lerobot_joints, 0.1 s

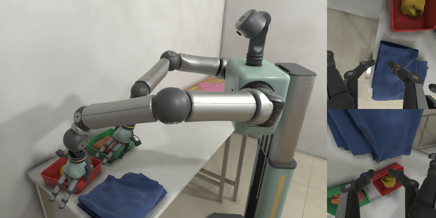R joints 103 -8 -112 71 -58 2 113, 622 148 163, 33 18 -93, 46 82 32, 30, tips 0 -25 145, 23 103 129, 0 23 147, -23 102 129. L joints 107 33 -130 62 -52 31 -168, 715 321 162, 18 -19 -96, -42 -90 11, 30, tips 0 25 145, 23 -102 129, 0 -23 147, -23 -103 129. Torso joints 746. Base. Camera 347 950 764, 8 -91 -41, -100 -9 0
{"right_j1.pos": 102.8, "right_j2.pos": -7.6, "right_j3.pos": -111.7, "right_j4.pos": 71.1, "right_j5.pos": -57.9, "right_j6.pos": 1.8, "right_j7.pos": 113.3, "right_grip.pos": 24, "right_thumb_x.pos": 0.0, "right_thumb_y.pos": -24.9, "right_thumb_z.pos": 145.1, "right_index_x.pos": 23.0, "right_index_y.pos": 102.9, "right_index_z.pos": 128.7, "right_middle_x.pos": 0.0, "right_middle_y.pos": 22.7, "right_middle_z.pos": 147.0, "right_ring_x.pos": -23.0, "right_ring_y.pos": 102.3, "right_ring_z.pos": 129.1, "left_j1.pos": 107.1, "left_j2.pos": 33.2, "left_j3.pos": -130.0, "left_j4.pos": 61.6, "left_j5.pos": -52.3, "left_j6.pos": 30.5, "left_j7.pos": -167.5, "left_grip.pos": 24, "left_thumb_x.pos": 0.0, "left_thumb_y.pos": 25.1, "left_thumb_z.pos": 144.9, "left_index_x.pos": 23.0, "left_index_y.pos": -102.5, "left_index_z.pos": 128.9, "left_middle_x.pos": 0.0, "left_middle_y.pos": -22.7, "left_middle_z.pos": 146.8, "left_ring_x.pos": -23.0, "left_ring_y.pos": -102.7, "left_ring_z.pos": 129.0, "t1.pos": 746.4, "forward.pos": 0.0, "left.pos": 0.0, "turn_left.pos": 0.0}

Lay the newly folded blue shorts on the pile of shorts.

{"right_j1.pos": 103.0, "right_j2.pos": -6.8, "right_j3.pos": -111.6, "right_j4.pos": 72.5, "right_j5.pos": -57.5, "right_j6.pos": 1.7, "right_j7.pos": 112.5, "right_grip.pos": 24, "right_thumb_x.pos": 0.0, "right_thumb_y.pos": -26.3, "right_thumb_z.pos": 145.1, "right_index_x.pos": 23.0, "right_index_y.pos": 102.9, "right_index_z.pos": 128.5, "right_middle_x.pos": 0.0, "right_middle_y.pos": 24.2, "right_middle_z.pos": 147.0, "right_ring_x.pos": -23.0, "right_ring_y.pos": 102.4, "right_ring_z.pos": 129.0, "left_j1.pos": 107.6, "left_j2.pos": 33.9, "left_j3.pos": -129.8, "left_j4.pos": 62.7, "left_j5.pos": -52.4, "left_j6.pos": 30.1, "left_j7.pos": -167.4, "left_grip.pos": 25, "left_thumb_x.pos": 0.0, "left_thumb_y.pos": 26.5, "left_thumb_z.pos": 144.9, "left_index_x.pos": 23.0, "left_index_y.pos": -102.5, "left_index_z.pos": 128.8, "left_middle_x.pos": 0.0, "left_middle_y.pos": -24.7, "left_middle_z.pos": 146.8, "left_ring_x.pos": -23.0, "left_ring_y.pos": -102.7, "left_ring_z.pos": 128.9, "t1.pos": 746.6, "forward.pos": 0.0, "left.pos": 0.1, "turn_left.pos": 0.0}
